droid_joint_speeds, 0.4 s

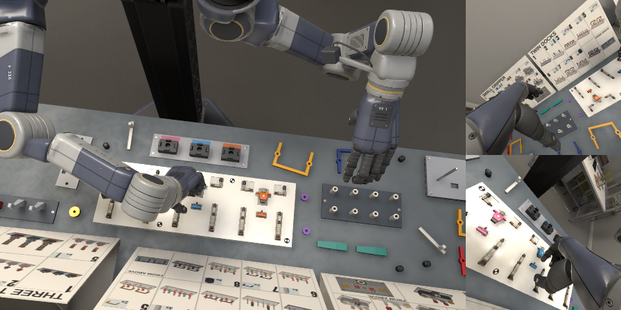R joints -14 70 -65 59 -94 95 67, 403 159 89, 25 24 -94, -97 7 -24, 17, tips 15 24 124, 15 69 125, 6 43 74, -10 40 66, -21 39 60. L joints 93 65 -29 106 77 -115 -8, 309 480 281, 0 0 -100, -100 0 0, 96, tips 15 12 123, 21 -106 124, 4 -106 125, -13 -107 122, -28 -104 102. Torso joints 596. Base. Camera 628 273 1006, -36 -2 -93, -12 99 2

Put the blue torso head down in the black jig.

[0.01, -0.06, 0.07, -0.02, 0.08, -0.09, 0.65, 0.83, 0.000, 0.000, 0.000, 0.000, 0.000, 0.000, 0.000, 0.000, 0.000, 0.000, 0.000, 0.000, 0.000, 0.000, 0.000, 0.00, 0.00, 0.00, 0.00, 0.00, 0.00, 0.00, 0.00, 0.000, 0.000, 0.000, 0.000, 0.000, 0.000, 0.000, 0.000, 0.000, 0.000, 0.000, 0.000, 0.000, 0.000, 0.000, 0.000, 0.000, 0.000, 0.000]
